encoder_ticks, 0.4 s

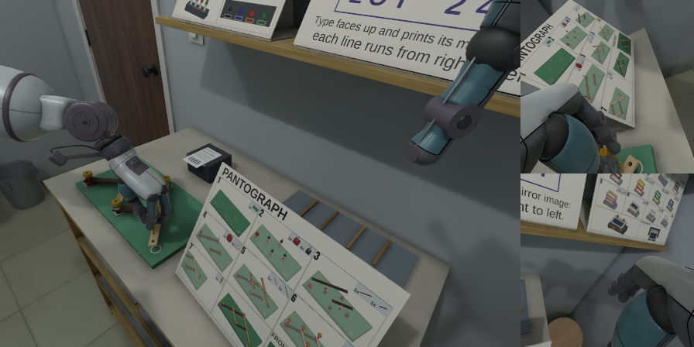R joints 149 38 -81 117 -92 115 -78, 590 -99 522, 0 -1 -100, 87 -50 0, 119, tips 21 -14 152, 30 130 154, 6 130 155. L joints 105 108 -92 135 105 -45 -38, 411 401 114, 0 0 -100, -58 82 0, 2, tips 22 -44 153, 34 -65 154, 9 -69 155. Torso joints 434. Base. Camera 334 -136 609, 48 66 -58, 83 -56 6
3741,2482,1126,3375,1006,3358,1160,119,21,-14,152,30,130,154,6,130,155,3240,3272,1000,3584,3238,1533,1616,2,22,-44,153,34,-65,154,9,-69,155,434,0,0,2048

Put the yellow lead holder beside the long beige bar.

3741,2482,1126,3375,1006,3358,1160,119,21,-14,152,30,130,154,6,130,155,3240,3284,988,3593,3247,1556,1597,0,21,-51,151,34,-64,154,9,-63,152,434,0,0,2048
